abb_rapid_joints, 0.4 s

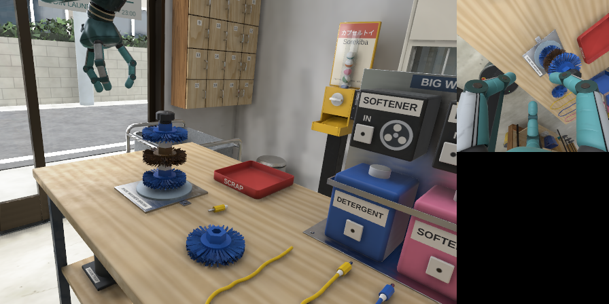R joints -18 50 55 27 -102 100, 595 182 276, 6 -22 -97, 24 -94 23, 66, tips 0 -42 153, 36 21 153, -36 21 153. Torso joints 842. Base. Camera 144 -525 366, 77 56 -30, 61 -79 7
MoveAbsJ [-17.8,49.8,55.4,27.5,-102.0,100.0], vmax, fine, tool0;
g_MoveTo 66.0;
Set_thumb [0.0,-41.8,152.8];
Set_index [35.5,20.5,152.6];
Set_middle [-35.5,20.5,152.6];
Set_torso [841.9];
Set_base [0.0,0.0,0.0];

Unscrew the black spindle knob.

MoveAbsJ [-17.4,51.0,52.3,27.5,-100.7,98.8], vmax, fine, tool0;
Set_thumb [0.0,-41.7,152.7];
Set_index [35.8,20.3,152.9];
Set_middle [-35.8,20.3,152.9];
Set_base [13.2,-0.2,-2.5];
